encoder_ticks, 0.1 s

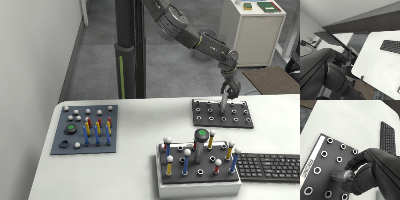R joints 72 42 -110 84 62 -46 54, 515 -226 125, -35 -2 -94, 94 6 -35, 23, tips 11 21 104, 20 56 105, 6 57 105, -8 35 48, -18 34 43. L joints 124 4 -98 71 90 -81 67, 565 -68 613, 0 0 -100, -100 0 0, 81, tips 13 10 103, 18 -89 104, 3 -90 105, -11 -90 102, -24 -88 86. Torso joints 862. Base. Camera 678 -1301 957, -35 68 -64, 89 46 1
2871,2531,792,3007,2755,1524,2662,23,11,21,104,20,56,105,6,57,105,-8,35,48,-18,34,43,3464,2089,927,2853,3077,1126,2813,81,13,10,103,18,-89,104,3,-90,105,-11,-90,102,-24,-88,86,862,0,0,2048

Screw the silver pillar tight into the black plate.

2842,2513,839,3014,2681,1372,3096,8,14,40,99,18,49,103,5,47,101,-8,35,48,-18,34,43,3463,2090,927,2852,3077,1126,2812,81,13,10,103,18,-89,104,3,-90,105,-11,-90,102,-24,-88,86,862,0,0,2048
